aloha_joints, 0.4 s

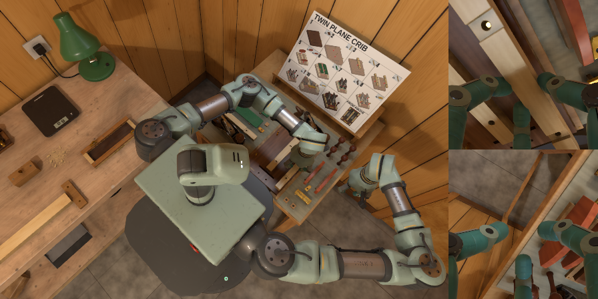R joints 82 54 -92 106 -128 100 111, 473 -300 115, 0 0 -100, 0 100 0, 34, tips 0 -25 147, 22 12 147, -22 13 146. L joints 76 -1 -95 88 -136 102 -32, 429 -94 65, 0 0 -100, 0 -100 0, 25, tips 0 24 147, 15 -11 145, -16 -11 145. Torso joints 429. Base. Camera -53 -159 1153, 28 27 -92, 70 -72 0
[1.324, -0.009, -1.659, 1.538, -2.380, 1.785, -0.552, 0.18, 0.000, 0.024, 0.147, 0.015, -0.011, 0.145, -0.016, -0.011, 0.145, 1.424, 0.947, -1.603, 1.842, -2.233, 1.745, 1.941, 0.24, 0.000, -0.025, 0.147, 0.022, 0.012, 0.147, -0.022, 0.013, 0.146, 0.429, 0.000, 0.000, 0.000]

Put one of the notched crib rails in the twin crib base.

[1.304, -0.012, -1.669, 1.524, -2.389, 1.767, -0.551, 0.07, 0.000, 0.011, 0.142, 0.015, -0.003, 0.144, -0.016, -0.004, 0.143, 1.424, 0.947, -1.603, 1.841, -2.233, 1.745, 1.941, 0.24, 0.000, -0.024, 0.147, 0.022, 0.013, 0.147, -0.022, 0.013, 0.146, 0.429, 0.000, 0.000, 0.000]
